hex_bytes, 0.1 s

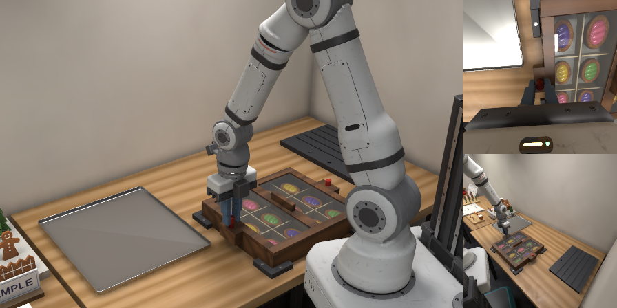R 9 790 1202, 0 100 0, 79 0 62, 17. Base. Camera 869, 1 46 89, 100 -1 0

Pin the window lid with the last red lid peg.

800800800800800800BBA800800800
